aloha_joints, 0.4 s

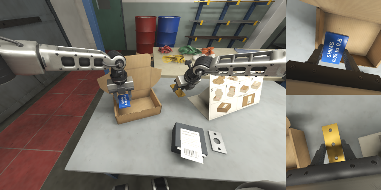R joints 108 57 -124 104 -103 50 -134, 522 -282 110, 42 5 -91, 12 -99 1, 44. L joints 100 15 -111 83 -77 74 -110, 474 39 116, -1 0 -100, 10 -99 0, 55. Torso joints 400. Base. Head -8 44. Camera 122 -12 478, 71 -10 -69, -14 -99 0
[1.752, 0.265, -1.929, 1.451, -1.338, 1.294, -1.917, 0.50, 1.887, 0.986, -2.169, 1.807, -1.806, 0.880, -2.346, 0.40, 0.400, 0.000, 0.000, 0.000, -0.139, 0.766]

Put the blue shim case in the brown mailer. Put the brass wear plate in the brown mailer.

[1.724, 0.248, -1.935, 1.365, -1.345, 1.292, -1.960, 0.41, 1.889, 0.988, -2.168, 1.809, -1.808, 0.881, -2.345, 0.31, 0.401, 0.000, 0.000, 0.000, -0.140, 0.765]
